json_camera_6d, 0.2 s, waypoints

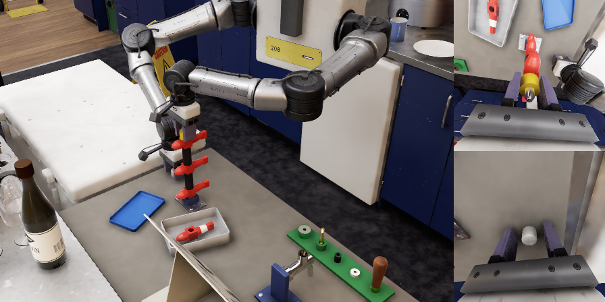R -173 67 1681, 2 83 56, -60 -44 67, 49. L -117 -52 1427, 3 83 56, -60 -43 67, 31. Base. Camera 974, -2 -83 -56
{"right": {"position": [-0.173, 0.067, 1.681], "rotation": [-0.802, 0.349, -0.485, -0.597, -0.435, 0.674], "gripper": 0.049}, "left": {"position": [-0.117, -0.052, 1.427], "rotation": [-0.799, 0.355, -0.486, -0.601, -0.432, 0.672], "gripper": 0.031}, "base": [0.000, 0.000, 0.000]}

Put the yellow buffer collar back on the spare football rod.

{"right": {"position": [-0.173, 0.067, 1.680], "rotation": [-0.793, 0.352, -0.497, -0.609, -0.431, 0.666], "gripper": 0.009}, "left": {"position": [-0.117, -0.051, 1.427], "rotation": [-0.804, 0.342, -0.487, -0.595, -0.437, 0.675], "gripper": 0.054}, "base": [0.000, 0.000, 0.000]}
